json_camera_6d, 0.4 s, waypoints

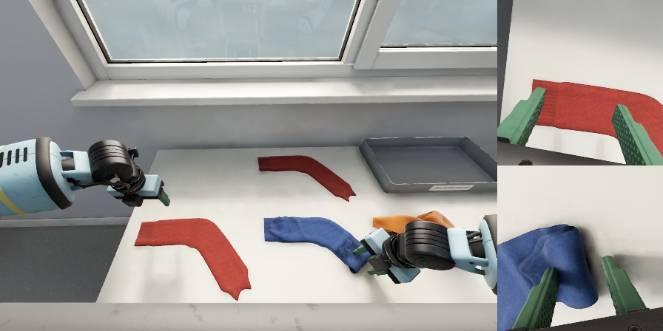R 328 269 556, -9 55 83, 51 74 -44, 46. L -280 106 578, 0 54 84, 100 0 0, 70. Base. Head 0 48. Camera 1380, 0 -67 -74
{"right": {"position": [0.328, 0.269, 0.556], "rotation": [0.857, -0.379, 0.348, 0.507, 0.742, -0.439], "gripper": 0.046}, "left": {"position": [-0.280, 0.106, 0.578], "rotation": [0.002, -0.845, 0.535, 1.000, 0.003, 0.000], "gripper": 0.070}, "base": [0.000, 0.000, 0.000], "head": [0.001, 0.837]}

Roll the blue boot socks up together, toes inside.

{"right": {"position": [0.327, 0.275, 0.564], "rotation": [0.857, -0.379, 0.348, 0.507, 0.736, -0.448], "gripper": 0.039}, "left": {"position": [-0.280, 0.106, 0.578], "rotation": [0.002, -0.845, 0.535, 1.000, 0.003, 0.000], "gripper": 0.070}, "base": [0.000, 0.000, 0.000], "head": [0.000, 0.836]}
